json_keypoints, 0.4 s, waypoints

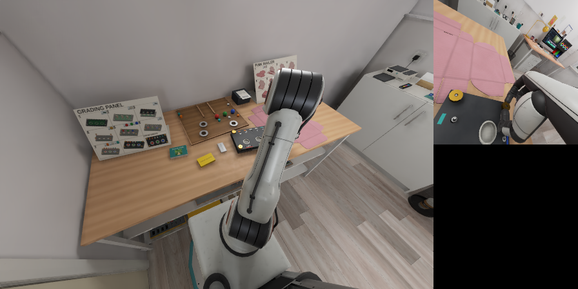R 393 -491 37, 0 0 -100, -50 -87 0, 6, tips 23 47 154, 26 85 156, 9 64 89, -14 60 80, -31 60 72. Base. Camera 11 124 732, 58 -25 -78, -40 -92 0
{"arm": {"points": [393.6, -490.9, 156.8, 399.8, -479.9, 36.7, 386.7, -502.6, 36.8], "thumb": [22.7, 46.8, 153.7], "index": [25.7, 84.9, 155.6], "middle": [9.1, 63.6, 88.9], "ring": [-14.0, 60.0, 79.6], "little": [-31.1, 59.9, 72.4]}, "base": [0.0, 0.0, 0.000]}

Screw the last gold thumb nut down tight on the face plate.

{"arm": {"points": [394.4, -489.3, 156.9, 400.6, -482.1, 36.8, 387.4, -497.2, 36.9], "thumb": [27.6, 69.1, 143.2], "index": [30.0, 63.0, 144.0], "middle": [9.1, 63.6, 88.8], "ring": [-14.2, 60.3, 79.1], "little": [-30.6, 59.8, 72.5]}, "base": [0.1, 0.1, 0.000]}
